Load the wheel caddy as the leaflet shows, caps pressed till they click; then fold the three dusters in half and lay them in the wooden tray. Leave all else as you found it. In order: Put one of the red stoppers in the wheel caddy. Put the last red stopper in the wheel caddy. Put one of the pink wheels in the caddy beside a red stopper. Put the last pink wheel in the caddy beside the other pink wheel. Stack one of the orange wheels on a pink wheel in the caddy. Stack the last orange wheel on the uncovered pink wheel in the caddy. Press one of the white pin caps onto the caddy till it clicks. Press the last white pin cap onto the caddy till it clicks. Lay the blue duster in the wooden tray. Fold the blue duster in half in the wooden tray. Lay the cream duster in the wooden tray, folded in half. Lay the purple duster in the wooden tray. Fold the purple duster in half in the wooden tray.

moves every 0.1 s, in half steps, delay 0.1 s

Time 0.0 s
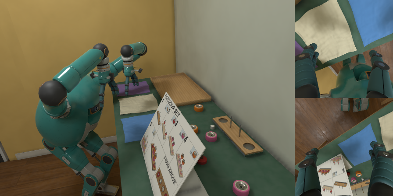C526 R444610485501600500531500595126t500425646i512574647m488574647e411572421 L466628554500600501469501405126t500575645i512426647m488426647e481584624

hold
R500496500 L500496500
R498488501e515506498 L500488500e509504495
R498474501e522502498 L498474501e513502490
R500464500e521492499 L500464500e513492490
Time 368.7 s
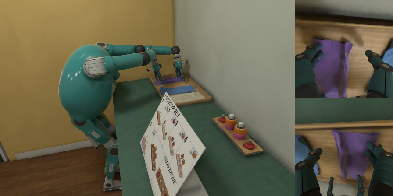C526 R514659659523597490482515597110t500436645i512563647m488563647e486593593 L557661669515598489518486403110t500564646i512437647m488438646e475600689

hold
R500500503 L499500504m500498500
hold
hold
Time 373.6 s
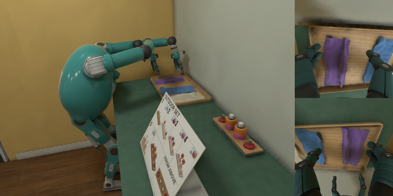C526 R508636658523597495481509598117t500433645i512567646m488566646e491580586 L554641672522597495518490402117t500568646i512434647m488434647e472591699

R492456453504500498500t500497500i500502500m500503500 L472456504504500498500t500503500
R492462450504500498500t500494500i500505500m500506500 L469462505504500498500t500505500i500496500m500496500
R491468447504500501500t500498500i500502500m500502500 L469464505503498500500t500503500
R493474445503500500500t500497500i500503500m500503500e516484440 L469468505503498500500t500504500i500496500m500497500
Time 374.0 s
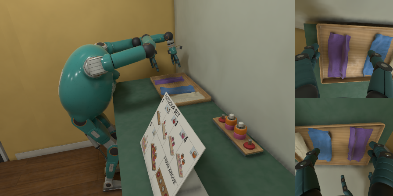C526 R506626647525597498481507598125t500428645i512571646m488571646e496576574 L549631673524597498518493402125t500572646i512430647m488429647e468586705

R494480444503500500500e513482445 L466472505503500500500t500502500i500498500m500498500
R494482444 L464476506
R492484443500500500500 L462478505503500502500e486496519
R493482441501500498500 L459478505
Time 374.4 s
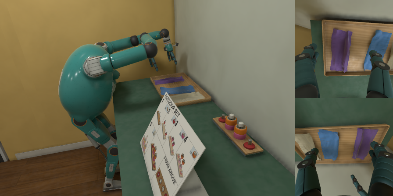C526 R505622635525597501480504598126t500425645i512574646m488574646e499572561 L541625674525597500519495402126t500575645i512426647m488426646e464583711

R493484441503500500500 L458478504
R493484438 L455478504502500501500
R493486438500500500500 L453482503
R494488436501500498500 L450484504502500501500
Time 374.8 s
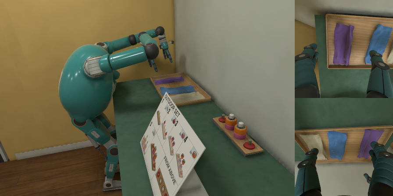C526 R503618623526597502480503598126t500425645i512574646m488574646e500571548 L532620675524597501519497402126t500575645i512426647m488426646e460582716

R494490434 L449484505502500501500
R492492433502500501500 L448488504503500502500
R494494434503500500500 L446490503
R496496440 L452492502502500501500
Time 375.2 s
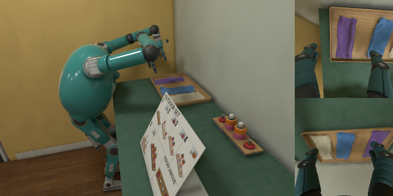C526 R501616608526596504480502598126t500425645i512574646m488574646e499571534 L521616676524597503519498402126t500575645i512426647m488426646e454580721

R495498449e486496448 L459496502
R497498463500500500500e487492461 L469500502
R499498474 L479500502
R499502487
